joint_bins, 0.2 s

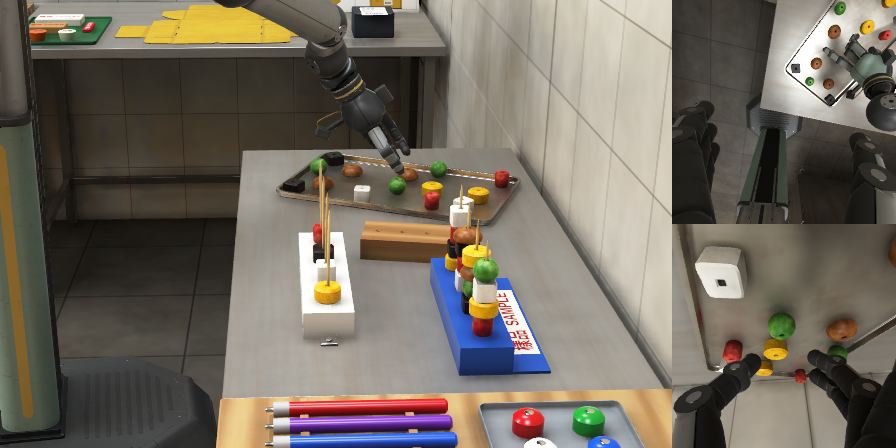R joints 62 52 -94 100 -37 -44 35, 594 -281 69, 54 -7 -84, 14 99 0, 45, tips 0 -32 144, 23 106 126, 0 31 147, -23 33 146. L joints 126 1 -109 92 -71 36 -89, 483 -55 404, 0 0 -100, 0 -100 0, 126, tips 0 76 145, 23 -74 147, 0 -74 147, -23 -74 147. Torso joints 848. Base. Camera 111 -2166 717, 18 91 -37, 98 -19 0

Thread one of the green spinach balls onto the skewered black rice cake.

124 122 118 117 146 127 121 92 128 128 128 128 128 128 128 128 128 128 128 128 128 128 128 128 128 128 128 255 128 128 128 128 128 128 128 128 128 128 128 128 129 128 128 128
